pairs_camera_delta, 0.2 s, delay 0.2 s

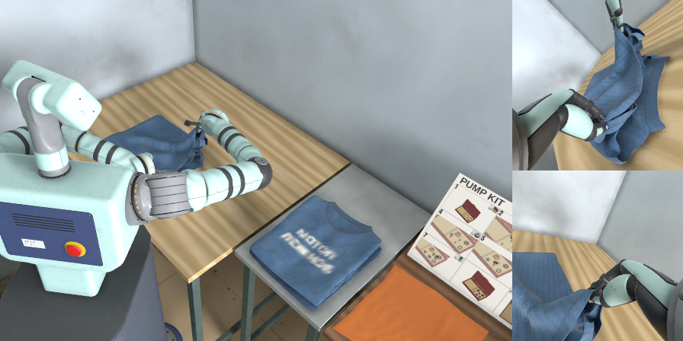R -207 -151 1673, -43 48 77, 14 -81 58, 0, tips 12 34 105, 19 41 105, 3 41 106. L -364 3 1585, -9 53 84, 15 84 -52, 0, tips 14 -34 103, 18 -46 105, 4 -46 104. Base. Camera 1174, 5 -72 -69

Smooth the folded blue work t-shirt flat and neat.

R: position x=+2 y=-5 z=-3 rotation rx=+2.7 ry=-2.1 rz=-8.6 thumb thumb_x=+3 thumb_y=+23 thumb_z=-10 index index_x=-3 index_y=-15 index_z=-7 middle middle_x=+1 middle_y=-9 middle_z=-5 | L: position x=-7 y=-10 z=-14 rotation rx=+1.7 ry=-0.1 rz=+0.2 thumb thumb_x=+1 thumb_y=-16 thumb_z=-7 index index_x=-1 index_y=+12 index_z=-5 middle middle_x=+0 middle_y=+4 middle_z=-2 | base forward=+0 left=+0 turn_left=+0.0
